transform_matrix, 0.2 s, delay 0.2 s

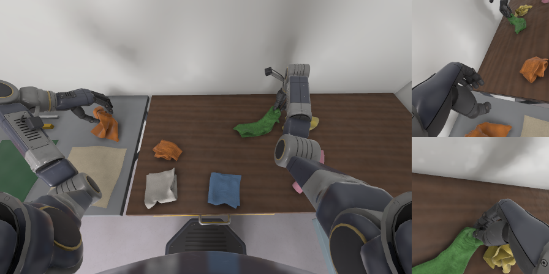R 661 -339 865, -20 15 -97, 78 -57 -25, 0, tips 16 39 125, 22 52 126, 5 50 127, -13 47 121, -27 49 109. L 495 371 1002, 15 -19 -97, -61 75 -25, 40, tips 15 -19 125, 21 -74 126, 4 -75 125, -12 -75 122, -28 -77 109. Base. Head 0 57. Camera 104 1 1471, 54 0 -84, 0 -100 0
right matrix: 0.593 0.779 -0.203 0.661 0.805 -0.573 0.152 -0.339 0.002 -0.253 -0.967 0.865; gripper: 0.000; thumb: 0.016 0.039 0.125; index: 0.022 0.052 0.126; middle: 0.005 0.050 0.127; ring: -0.013 0.047 0.121; little: -0.027 0.049 0.109
left matrix: -0.779 -0.609 0.150 0.495 -0.627 0.754 -0.194 0.371 0.005 -0.245 -0.969 1.002; gripper: 0.040; thumb: 0.015 -0.019 0.125; index: 0.021 -0.074 0.126; middle: 0.004 -0.075 0.125; ring: -0.012 -0.075 0.122; little: -0.028 -0.077 0.109
base: 0.000 0.000 0.000
head: -0.001 1.001

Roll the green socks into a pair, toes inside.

right matrix: 0.586 0.779 -0.223 0.671 0.811 -0.562 0.165 -0.342 0.003 -0.278 -0.961 0.859; thumb: 0.020 0.081 0.101; index: 0.018 0.029 0.114; middle: 0.005 0.036 0.119
left matrix: -0.779 -0.609 0.150 0.495 -0.627 0.754 -0.194 0.372 0.005 -0.245 -0.969 1.002; gripper: 0.039; ring: -0.012 -0.076 0.122; little: -0.028 -0.078 0.109
